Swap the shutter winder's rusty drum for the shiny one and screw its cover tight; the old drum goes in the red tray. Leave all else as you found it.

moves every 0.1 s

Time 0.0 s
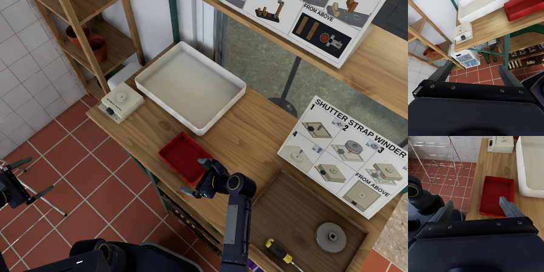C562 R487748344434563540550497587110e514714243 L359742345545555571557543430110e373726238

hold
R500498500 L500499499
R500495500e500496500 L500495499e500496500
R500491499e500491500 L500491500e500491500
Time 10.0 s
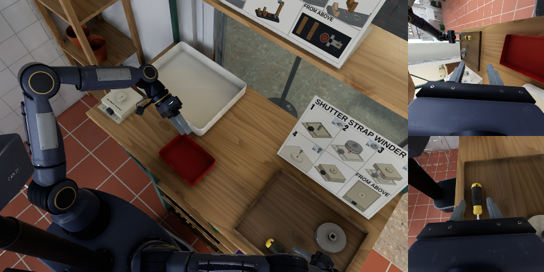C562 R569775280442564551566500575050e544686259 L485727374556555438463583541051e387661380

R485525512
R491521507500501499500
R496515503
R498509501
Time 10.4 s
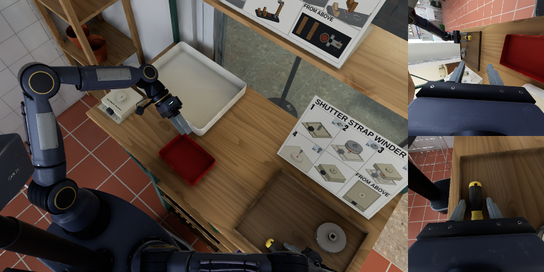C562 R565784284443564552567500574050e546689260 L485727374556555438463583541051e387661380

hold
R499500499
R499499499
hold
R499499500500500500460
R499499500500500500460
R499499500500500500460
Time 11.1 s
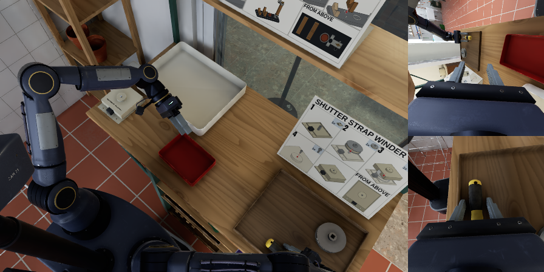C562 R565785284443564552567500574050e546690260 L485727374556555438463583541051e387661380

hold
hold
R499499500500500500463
hold
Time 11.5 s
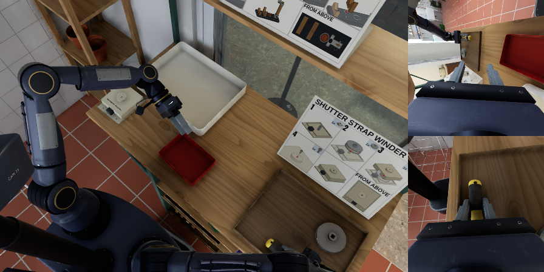C562 R566785284443564551567500574032e546690260 L485727374556555438463583541051e387661380

hold
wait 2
R499491499
R498481500
R496469502 L498500499499500500500
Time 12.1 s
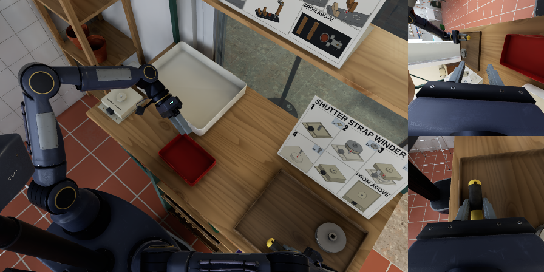C562 R565780284443564552567500574032e545687260 L485727374556555438463584541051e387661380

R492462506501500501500
R483465516502500502500
R472471528504501504500
R463476537505501506500
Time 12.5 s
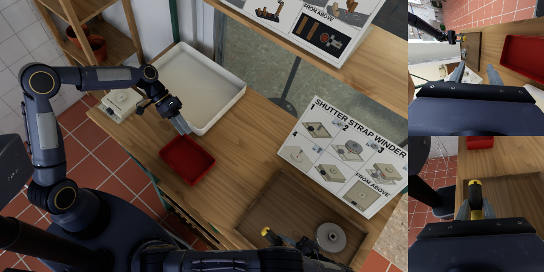C562 R557767293441560555568500573032e539676261 L485727374556555438463584540051e387662380

R459479541506501506500
R459481542506502506500
R458482543506502506500
R457481544506501506500
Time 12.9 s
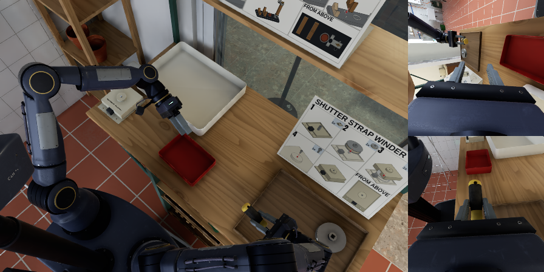C562 R540759312438550561570499572032e533667264 L485727374556555438463584540051e387662380

R458481543506501506500
R458481543506502507500
R459481542507502507500
R458481543507502506500
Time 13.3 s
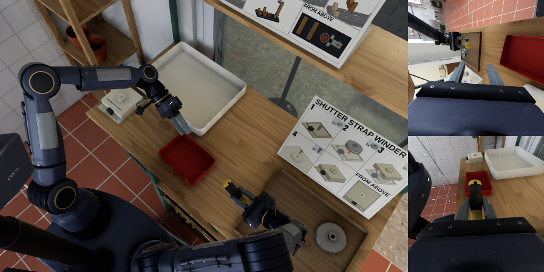C562 R524752330435537566571499570032e529663267 L485727374556555438463584540051e387662380

R458481543506502506500
R458481543506502506500
R459481542506502506500
R460482541506501506500
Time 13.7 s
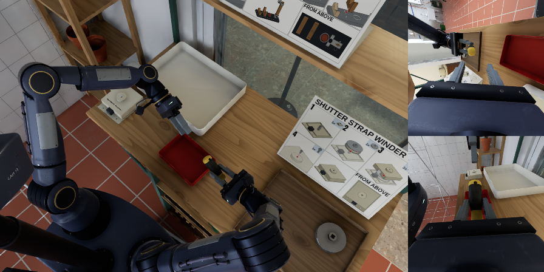C562 R506744349434526570573500568032e527661271 L485727374556555438463584540051e387661380

R462483539506501506500
R470486531505501504500
R479490521503502503500
R490494510
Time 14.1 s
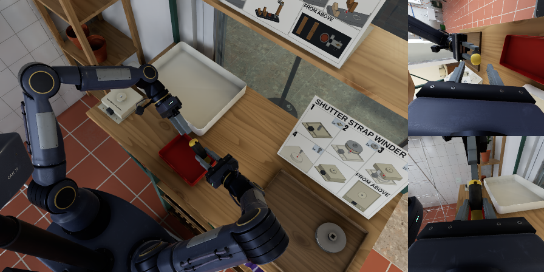C562 R495739362434518573574500567032e527662277 L485727374556555438463584540051e387661380

hold
R500499500501500500500
hold
hold
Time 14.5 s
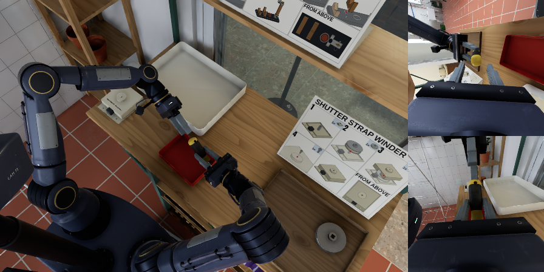C562 R495739362434517573574500567032e527662277 L485727374556555438463584540051e387661380

hold
hold
L500499499
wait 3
L502503495
L507507491
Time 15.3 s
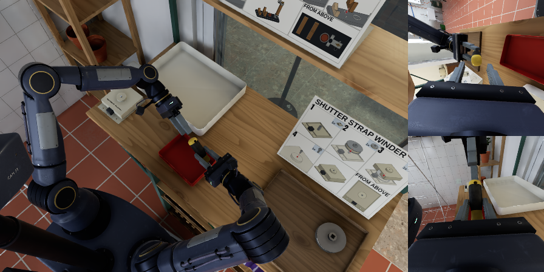C562 R495739362434517573574500567032e527662277 L485727373556555438463584540051e388662380

L512512486
L515515482
L516515481501500500500
L515514483
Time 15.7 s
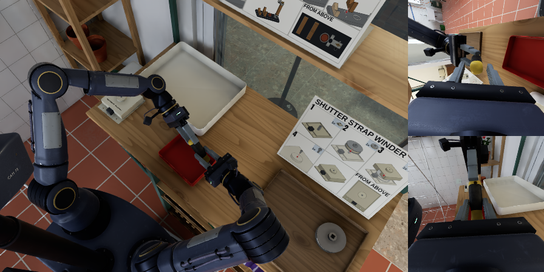C562 R495739362434517573574500567032e527662277 L490733367556555438463584540051e393664381

L510509488
L506506492
hold
hold
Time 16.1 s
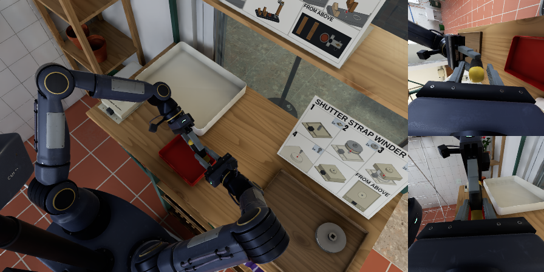C562 R496739362434517573574500567032e527662277 L495737363556555438463583541051e396665382

hold
L499499499500500500460
L499499499500500500460
L499499499500500500460
L499499500500500500460
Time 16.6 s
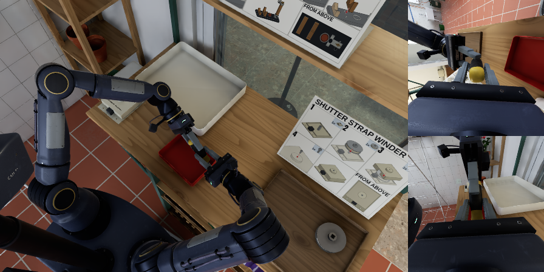C562 R496739362434517573574500567032e527662277 L495737363556555438463583541031e396665382

L499499499500500500469
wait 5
R499500499499500500528
hold
hold
R499500500500500499500
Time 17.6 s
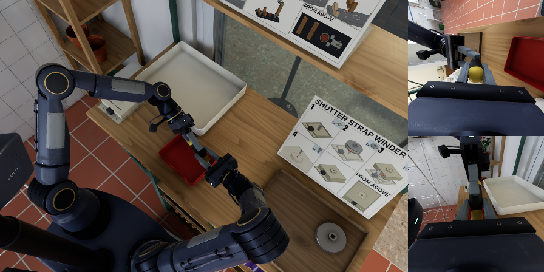C562 R496739362434517573574500567032e527662277 L495737363556555438462583541028e396665382

hold
hold
hold
hold
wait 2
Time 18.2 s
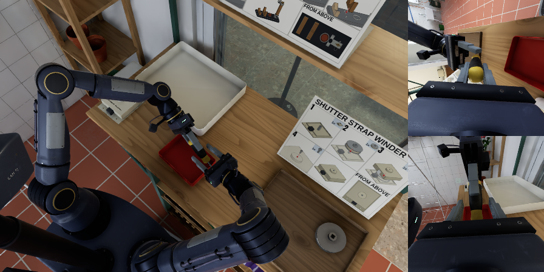C562 R496739362434518573574500567060e527662277 L495737363556555438463583541028e396665382

R506497491500500500503 L499499500
R514495483 L498497501
R520494477 L493488505
R520494477 L485479511502502499500
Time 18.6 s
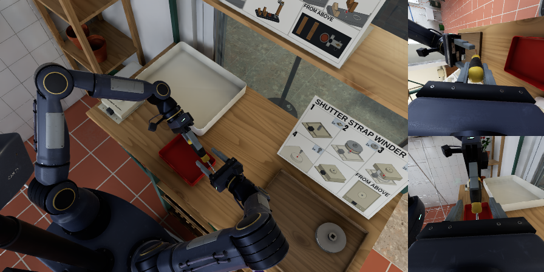C562 R501737356434518573574500567063e526661273 L494735364556555438463583541028e394664381

R513496485 L473476519507506496500
L462479526512510493500
R492502505497499499500 L453485530517514490500
R481504514494498498500 L448491531521517489500
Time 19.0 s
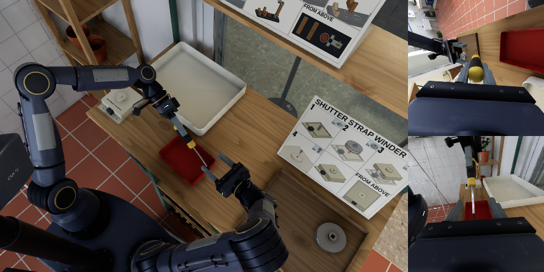C562 R504737353434519573574501567063e525660272 L480726374553560440477578558028e383659378

R467508525489497497500 L445494531522518490500
R458511534485497495500 L446494531522517492500
R452513539484498494500 L446494532523517493500
R451512539486500493500 L446495532523517495500
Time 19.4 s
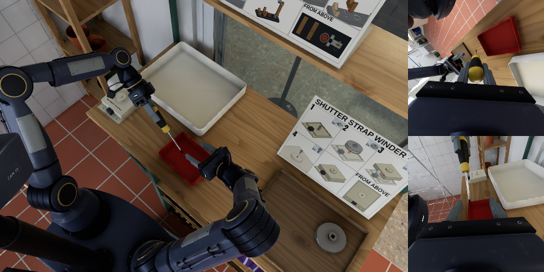C562 R487742367432536564571510569063e522658282 L457724389548571449505556583028e371655372

R453512539488502492500 L447495531521516497500
R452512540488503492500 L445494533521516498500
R452512541490504492500 L445495533521516500500
R452512541492505491500 L445495533521516502500
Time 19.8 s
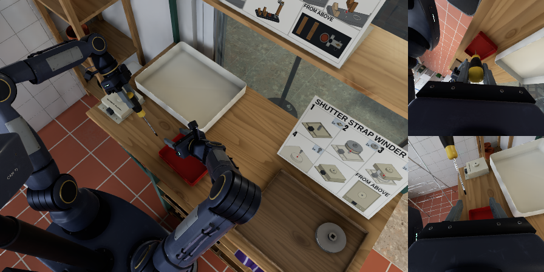C562 R468747385439554558575514565063e513658298 L435722403541583463527528592028e364653365

R454511541495507492500 L446494532519515504500
R453510542497508493500 L445494533518514506500
R453510542499509493500 L445494533517514507500
R454509543500509494500 L445494532515513509500
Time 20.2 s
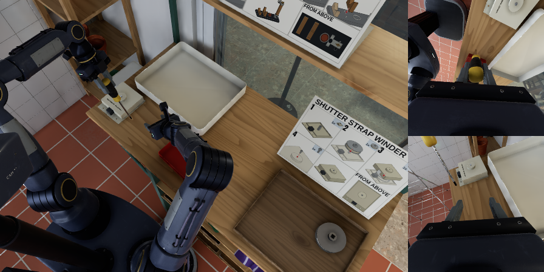C562 R448752403451563560582509556063e500661316 L412720418529593479546506589028e361651361

R455509542502509496500 L446493531514512510500
R453509543504510496500 L446493532513512511500
R454508544506510498500 L446493532511511513500
R455506544508510500500 L449493529509509513500
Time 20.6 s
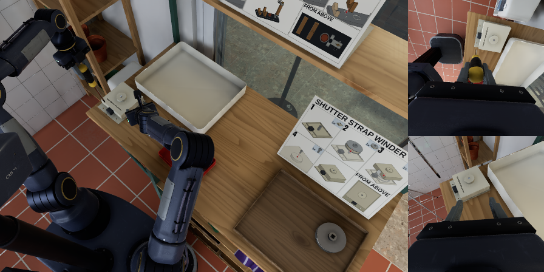C562 R431756420462564567588503547063e491675332 L392717431514599492559498581028e359652362

R457506543509510502500 L460494522506506510500
R457505541510509503500 L472496515504504507500
R466504532509507502500 L486497507502502504500
R477502522507505502500 L496498501501501502500
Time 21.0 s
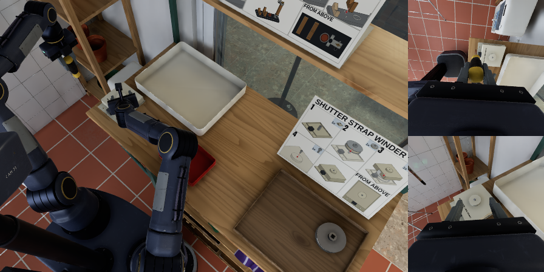C562 R411760440471553580594500534063e479693345 L376716441500600499565500576028e359653364

R490500510
R498499503
L501499498
hold
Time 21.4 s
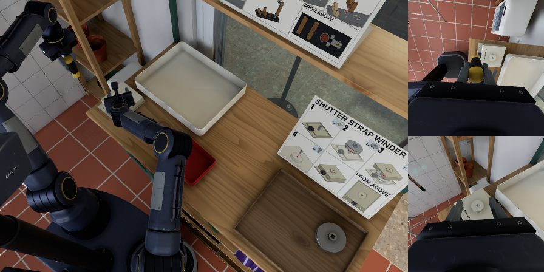C562 R409760443472551582595500532063e476696346 L376715441500600500566500575028e359653364

hold
hold
R501499498 L501498498
R502499498 L502498498
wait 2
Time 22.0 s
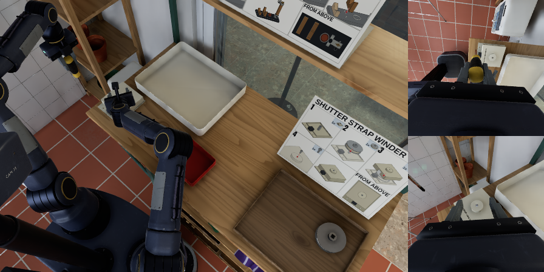C562 R409760443472550582595500532063e477696346 L377715441500600500566500575028e359653364

R500499498
L500499498
R499502500 L505500500
R499506503 L513502503500502500500
R497514508 L525506507500504500500
R495521513 L538510512501506500500e508512522
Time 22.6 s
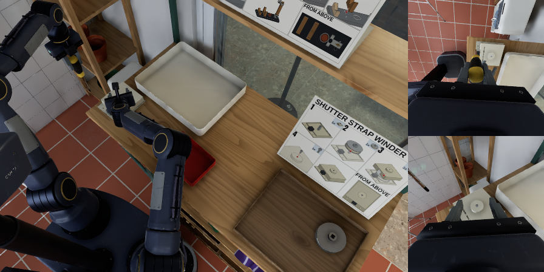C562 R408763445472550582595500532063e475699347 L382717442500600499568501574028e361655367

R494526514 L546512515501507500500
R494525513 L548512515500506500500
R496521510 L543510512500505499500
R498517505 L531507508501505499500
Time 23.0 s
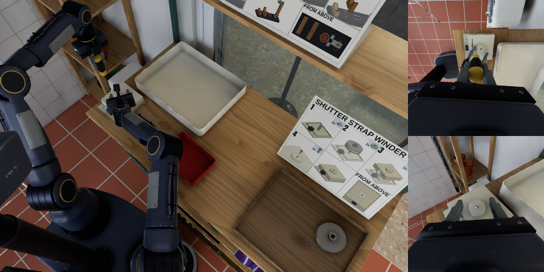C562 R406773450472551582595500532063e468709350 L400722448499600499574501568028e368661378

R499512501 L518504504
R500508499 L508500501
R501505498 L502499499500500500500
R501501498
